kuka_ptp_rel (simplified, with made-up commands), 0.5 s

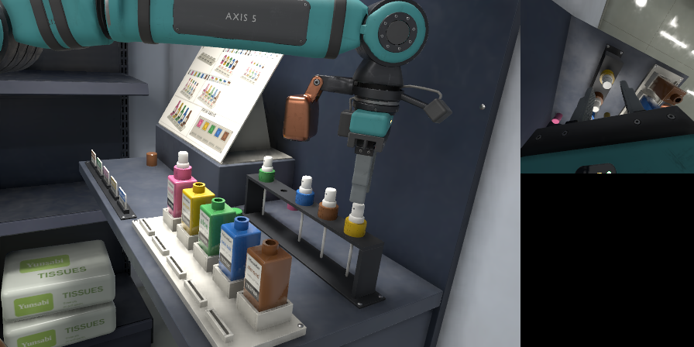R joints 10 27 64 0 90 -160, 905 -153 965, 0 0 -100, -50 -87 0, 46. Camera 650 -708 1165, 17 94 -31, 99 -15 9

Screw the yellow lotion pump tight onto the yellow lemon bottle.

PTP_REL {A1 0.03, A2 -0.07, A3 5.12, A4 0.00, A5 -5.05, A6 -0.04}
